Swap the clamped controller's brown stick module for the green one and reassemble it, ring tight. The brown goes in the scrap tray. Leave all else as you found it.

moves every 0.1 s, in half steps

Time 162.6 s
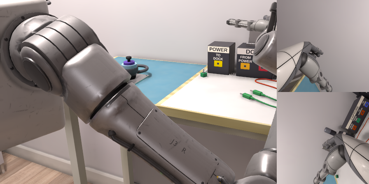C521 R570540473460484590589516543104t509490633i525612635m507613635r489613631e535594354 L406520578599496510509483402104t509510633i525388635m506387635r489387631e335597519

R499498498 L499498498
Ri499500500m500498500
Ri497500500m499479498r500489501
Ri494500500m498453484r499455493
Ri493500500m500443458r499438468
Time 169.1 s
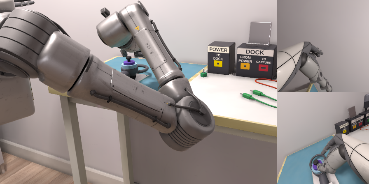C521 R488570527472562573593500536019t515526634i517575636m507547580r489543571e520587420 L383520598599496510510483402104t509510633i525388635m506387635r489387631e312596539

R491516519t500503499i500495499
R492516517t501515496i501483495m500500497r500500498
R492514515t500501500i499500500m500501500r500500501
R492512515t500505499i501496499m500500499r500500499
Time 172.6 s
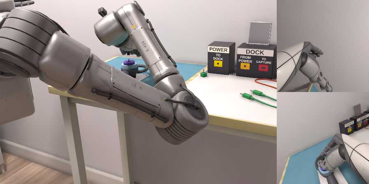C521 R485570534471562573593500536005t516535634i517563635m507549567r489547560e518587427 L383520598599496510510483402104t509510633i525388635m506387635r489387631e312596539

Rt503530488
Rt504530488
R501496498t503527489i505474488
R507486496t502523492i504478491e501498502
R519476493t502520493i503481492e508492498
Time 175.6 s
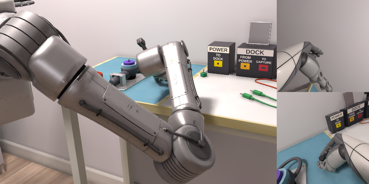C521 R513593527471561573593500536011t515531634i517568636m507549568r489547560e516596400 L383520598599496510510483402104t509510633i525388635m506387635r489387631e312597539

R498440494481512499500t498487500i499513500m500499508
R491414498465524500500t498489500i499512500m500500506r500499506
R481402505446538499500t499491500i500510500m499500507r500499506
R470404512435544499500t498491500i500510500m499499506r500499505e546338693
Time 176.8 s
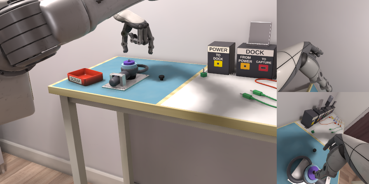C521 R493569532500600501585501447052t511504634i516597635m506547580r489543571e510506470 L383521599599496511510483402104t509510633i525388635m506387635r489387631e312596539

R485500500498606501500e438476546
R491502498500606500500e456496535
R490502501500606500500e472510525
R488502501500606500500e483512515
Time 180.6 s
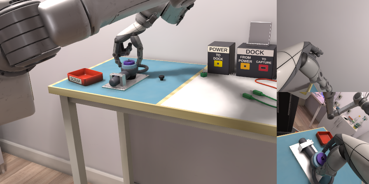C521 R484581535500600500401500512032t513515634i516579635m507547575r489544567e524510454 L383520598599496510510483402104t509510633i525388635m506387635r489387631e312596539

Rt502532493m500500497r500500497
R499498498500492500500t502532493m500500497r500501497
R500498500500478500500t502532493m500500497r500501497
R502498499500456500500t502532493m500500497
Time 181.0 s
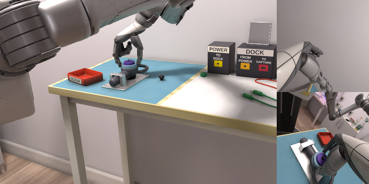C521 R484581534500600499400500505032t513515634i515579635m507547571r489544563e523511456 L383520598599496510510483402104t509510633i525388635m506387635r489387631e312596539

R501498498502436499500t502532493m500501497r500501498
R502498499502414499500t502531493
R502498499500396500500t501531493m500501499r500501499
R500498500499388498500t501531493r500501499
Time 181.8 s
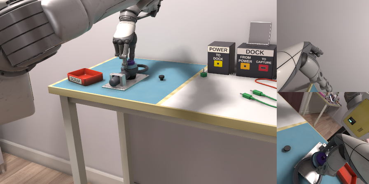C521 R484581534499600501477501403032t513516634i515581635m507548568r489546560e501512479 L383520598599496510510483402104t509510633i525388635m506387635r489387631e312596539

R499498498499386498500t500530493
R499498498499386498500t500530493
R499498498499386498500t500530493
R499498498501386498500t500530493
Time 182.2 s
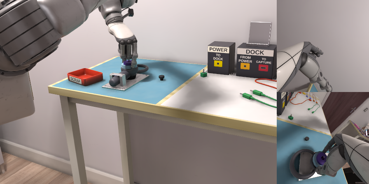C521 R485581534500600500555500416032t513516634i515580635m507548568r489546560e495500481 L383520598599496510510483402104t509510633i525388635m506387635r489387631e312596539

R499498498502388499500t500530493
R500498500500388500500t500530493
R500498500500386500500t500530493
R499498498500386500500t500530493
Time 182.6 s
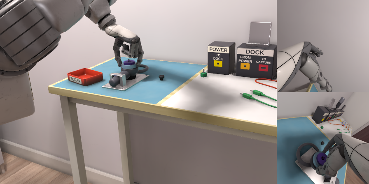C521 R485581534500600500598500481032t513516634i515580635m507548568r489546560e498490474 L383520598599496510509483402104t509510633i525388635m506387635r489387631e312596539

R499498498500386500500t499530493i506467490
R499498498500386500500t499531493e551474436
R499498498501386502500t499531493
R498498499501388502500t499531493
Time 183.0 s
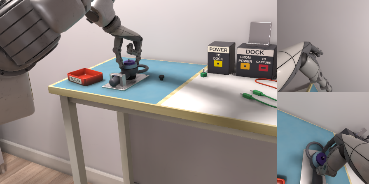C521 R485581535500600499581500559032t513515634i518580635m507548568r489546560e509484461 L383520598599496510509483402104t509510633i525388635m506387635r489387631e312596539

R498498499502390501500t499531493e567514421
R498498499502398501500t499531493
R497500497501406502500t499531493e545520444
R497500497501422504500t499531493
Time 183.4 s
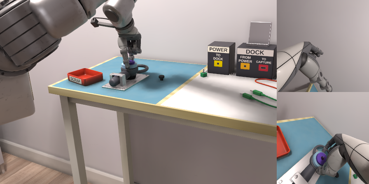C521 R485581535501600499520501598032t513516634i518580635m507548568r489546560e520486447 L383520598599496510510483402104t509510633i525388635m506387635r489387631e312596539

R499498496501444504500t499531493i502468490
R499498498501464504500t500531493
Rt500531493
Rt499531493i505468490
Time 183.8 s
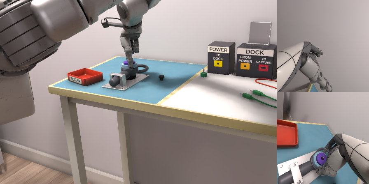C521 R485581535500600500491500600032t513515634i515580635m507548568r489546560e525493442 L383520598599496510510483402104t509510633i525388635m506387635r489387631e312596539

R501498498500500500500t499531493
Rt499531493
Rt499518497i502482496
R501498496t500502500i500498500
R501498496500502500500t500499500i499500500
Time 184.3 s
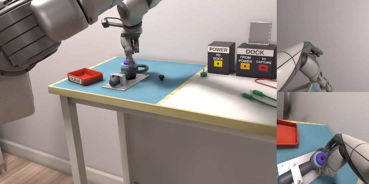C521 R485581535500600500491500600034t513515634i516581635m507548568r489546560e525493442 L383520598599496510510483402104t509510633i525388635m506387635r489387631e312596539

R498500494i499500500
Rt500499500i500500499
R499498496500502500500
R499498496t499496500i500503500
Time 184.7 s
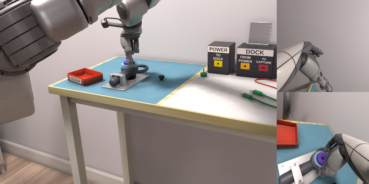C521 R485581535500600500492500600036t512513634i515583635m507548568r489546560e525492442 L383520598599496510510483402104t509510633i525388635m506387635r489387631e312596539

R499498496500502500500i500507500m500499505r500498505
R499498496500510500500t500499500i501507500m500499506r500497507
R499498496500526500500t500502500i501503500m500500507r500498508e476468519
R497500497500548500500i500499500m499500507r500500506e467464530
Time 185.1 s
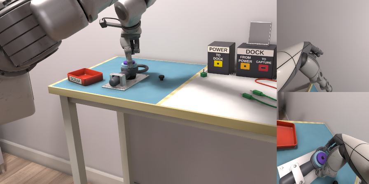C521 R485581534500600499501501600041t512511634i516590635m507547574r489543567e523489443 L384520598599496510510483402104t509510633i525388635m506387635r489387631e312596539

R498498499500574500500r500500504
R500498500499594498500m500500503
R502494499501604498500
R499496498501608498500m500500501
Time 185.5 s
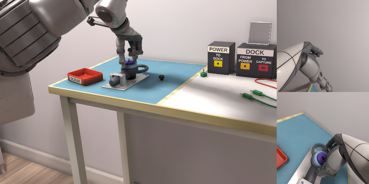C521 R485581535499600500559501581039t512512634i516589635m507547579r489543571e513483454 L383520598599496510510483402104t509510633i525388635m506387635r489387631e312596539

R499498498499608498500
R499498498498608499500
R499498496498606499500
R499500496498606499500
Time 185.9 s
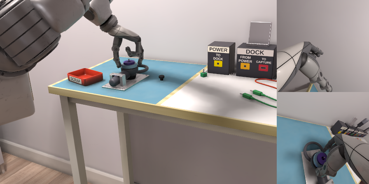C521 R485581535499600501599501517039t512512634i516589635m507547580r489543571e501485468 L383520599599496510510483402104t509510633i525388635m506387635r489387631e312596539

R499500496498606499500e452536559
R499500496498608499500
R499498496498608499500
R499500496500606500500
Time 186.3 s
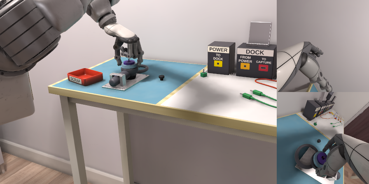C521 R485581535500600500582500443039t512512634i516589635m507547580r489543571e494494479 L383520598599496510510483402104t509510633i525388635m506387635r489387631e312596539

R499500496500606500500
R499500496501606502500
R499500496501606502500
R499500496500604500500
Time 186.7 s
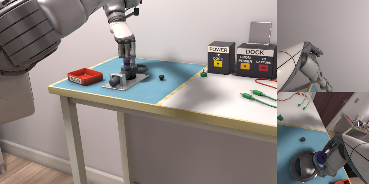C521 R485581534500600501519500402039t512512634i516589635m507547580r489543571e495505482 L383520598599496510510483402104t509510633i525388635m506387635r489387631e312596539

R501500496500606500500
R501498496501606502500
R501498498501606502500e550524465
R499500498501606502500
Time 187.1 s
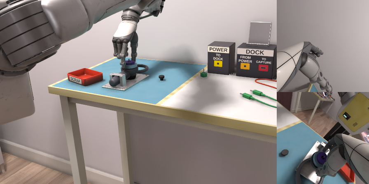C521 R485581534501600500446500416039t512512634i516589635m507547580r489543571e504513477 L383520598599496510510483402104t509510633i525388635m506387635r489387631e312596539

R499500496502606501500
R499498496502606501500e576510423
R501496496502606501500
R499496496502596501500
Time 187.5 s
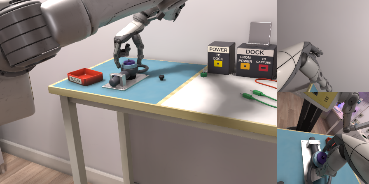C521 R484581534501600499405501468039t512512634i516589635m507547580r489543571e519513463 L383520598599496510509483402104t509510633i525388635m506387635r489387631e312596539

R499496496502570501500
R499498498503540503500
R499498498502516501500
R499498498
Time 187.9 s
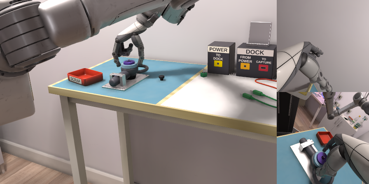C521 R484581534500600499401500512039t512512634i516589635m507547580r489543571e524511454 L383520598599496510510483402104t509510633i525388635m506387635r489387631e312597539

R499498498502500499500
hold
R499498496t500501500i500497500
Rt500503500i500495500
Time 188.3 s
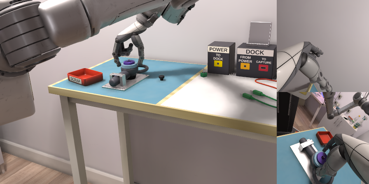C521 R484581534500600500401500512038t512513634i516587635m507547580r489543571e525511454 L383520598599496510510483402104t509510633i525388635m506387635r489387631e312596539

R498498499500498500500i500495500
R498498499500494500500i500495500
R499498496500482500500t500502500i500495500
R499498496500460500500t499500500i501498500
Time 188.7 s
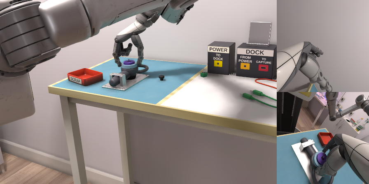C521 R484581534500600500400500503035t513514634i515583635m507547580r489543571e524512455 L383520598599496510510483402104t509510633i525388635m506387635r489387631e312596539

R499498498500434500500t500507499i501493499m500500498r500500498
R498500499500410500500t501514499i502486498m500500496r500500497
R499498498500394500500t501516498i502484497r500500497
R499498498500388500500t501517498i502482497m500500497r500500497
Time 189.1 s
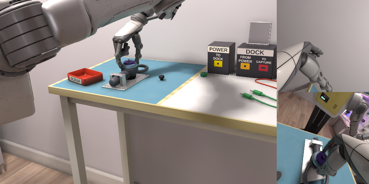C521 R484581534499600501420500440032t513516634i516582635m507547576r489543568e514515469 L383520599599496510510483402104t509510633i525388635m506387635r489387631e312596539

R499498496499386498500t501517498m500500497r500500497
R499498496499386498500t501516498i502482497m500500497r500500497
R501498496499386498500t501516498m500500497r500501497e434466545
R501498496499386498500t501517498m500500497r500501497
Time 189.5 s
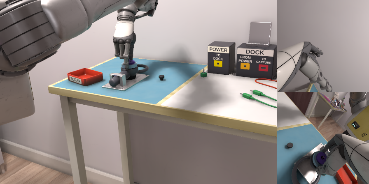C521 R484581534498600500488500401032t513516634i517582635m507547572r489544564e500512480 L383520598599496510510483402104t509510633i525388635m506387635r489387631e312596539

R501498496501384496500t501517498m500500497r500501497
R501498498501384498500t501517498m500500497
R503498497501386498500t501517498m500501497r500501498
R503498497499386498500t501517498
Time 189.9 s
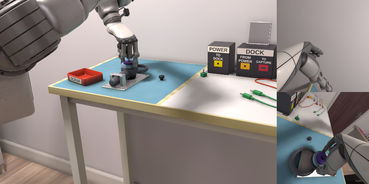C521 R485581534499600500565501424032t513516634i517582635m507548568r489545561e495500480 L383520598599496510509483402104t509510633i525388635m506387635r489387631e312596539

R504498499499386498500t501517498r500502499
R502498499500386500500t501517497
R502498499502386499500t501517497e525448456
R502498499502388499500t502518497
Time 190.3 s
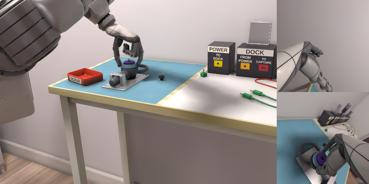C521 R485581534500600500599500487033t513515634i516581635m507548568r489547560e499489473 L383520598599496510509483402104t509510633i525388635m506387635r489387631e312596539

R500498500500388500500t502518497
R500498500500388500500t502518497
R500498500501388502500t502518498
R500498500501388502500t502518498e567504421
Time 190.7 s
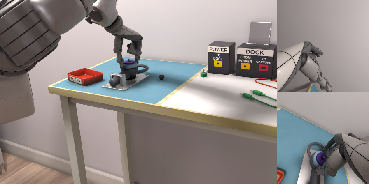C521 R485581535500600499571501571033t513516634i516581635m507548568r489547560e510485459 L383520598599496510509483402104t509510633i525388635m506387635r489387631e312596539

R500498500501390502500t502518498
R498498499501400502500t502518497e554518433
R498496499501410504500t502518497e543522446
R499494498501430504500t502518498
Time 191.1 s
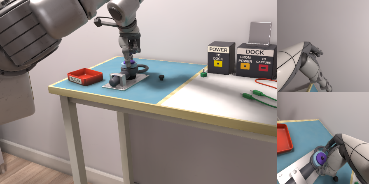C521 R485580535501600499515501599033t513516634i516582635m507548568r489547560e521487446 L383520598599496510510483402104t509510633i525388635m506387635r489387631e312596539

R499492498503452503500t502517498
R499492498502472501500
hold
hold
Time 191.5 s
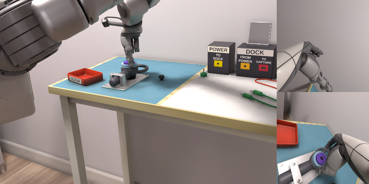C521 R485580535501600500491500600033t513516634i517581635m507548568r489547560e526493441 L383520598599496510510483402104t509510633i525388635m506387635r489387631e312596539

hold
R499498496500500500500
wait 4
R499498496
hold
hold
hold
R499496498t502511499i501489499
R498492499500502500500t500502500i500498500
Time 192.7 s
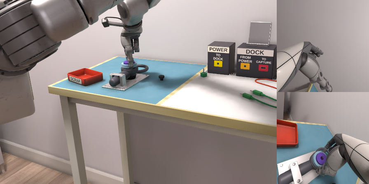C521 R485580535500600500491500600033t513515634i517582636m507548568r489547560e526493441 L383520598599496510510483402104t509510633i525388635m506387635r489387631e312596539

Rt500499500i500501500
R497496497500502500500
Ri500501500
R498500494500506500500t500499500
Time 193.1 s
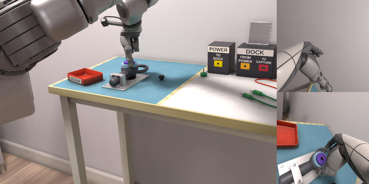C521 R485580535500600500492500600036t513514634i516584636m507548568r489547560e525492442 L383520598599496510510483402104t509510633i525388635m506387635r489387631e312596539

R499500496500520500500t499496500i500504500
R499502496500538500500i500504500
R497502497500564500500t500499500i500504500m500500501r500499501e465472539
R499502498500588500500t500501500m500499506r500498505
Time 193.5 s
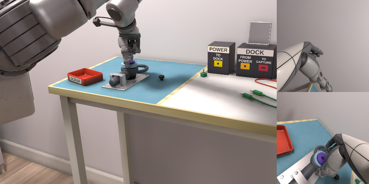C521 R484581534499600499527501596041t512511634i516588636m507548569r489546561e521487446 L383520598599496510510483402104t509510633i525388635m506387635r489387631e312596539

R500500500499602498500t500502500m500498508r500497507
R500496500499606498500m500499508r500498507
R499498498499608498500m500500506r500499506
R501498496499606496500e433502579
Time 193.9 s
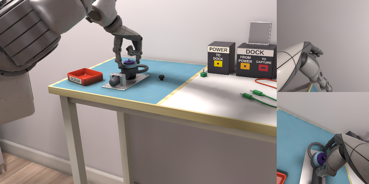C521 R485581535498600500586501551039t512512634i517589636m507547579r489543570e510484460 L383520598599496510510483402104t509510633i525388635m506387635r489387631e312596539

R501500496499606496500
R499498496498608499500m500500501r500500501
R499500496498608499500
R499500496498608499500
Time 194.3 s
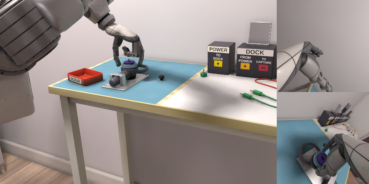C521 R485580535500600500599500486039t512512634i517589636m507547580r489543571e499489473 L383520598599496510510483402104t509510633i525388635m506387635r489387631e312596539

R499500496498606501500
R499500496500606500500
R501500496500606500500
R499500496500606500500
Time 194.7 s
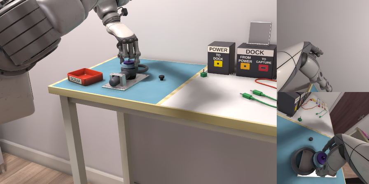C521 R485580534500600500553500415039t512512634i517589636m507547580r489543571e495500480 L383520598599496510510483402104t509510633i525388635m506387635r489387631e312596539

R499498496500604500500e504554513
R499498496501606502500
R499500498501606502500
R501500498501606502500
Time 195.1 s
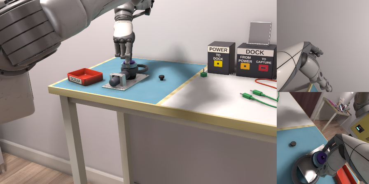C521 R484580535500600500479500402039t512512634i517589636m507547580r489543571e498510481 L383520598599496510510483402104t509510633i525388635m506387635r489387631e312596539

R501500496500606500500
R501500496500606500500
R499500496502606501500e565510444
R499498496502606501500
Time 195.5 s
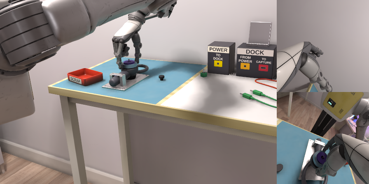C521 R485581535501600499417501444039t512512634i517589636m507547580r489543571e510515472 L383520598599496510510483402104t509510633i525388635m506387635r489387631e312596539

R499498496502606501500e573504419
R499498496502604501500
R501498496503580503500
R499496496503552503500
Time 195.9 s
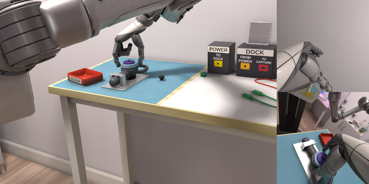C521 R485581534500600499400500505039t512512634i517589636m507547580r489543571e523514457 L383520598599496510509483402104t509510633i525388635m506387635r489387631e312596539

R499498498502526501500
hold
R499498498
hold
Rt500499500i500499500
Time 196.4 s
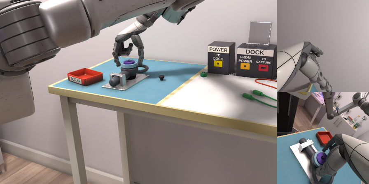C521 R484580534500600499401500512039t512512634i517589636m507547580r489543571e525513454 L383520598599496510510483402104t509510633i525388635m506387635r489387631e312596539

Rt501502500i500496500
R499498496502498499500
R499498496502496499500i500495500
R498498499500490500500t501502500i500495500
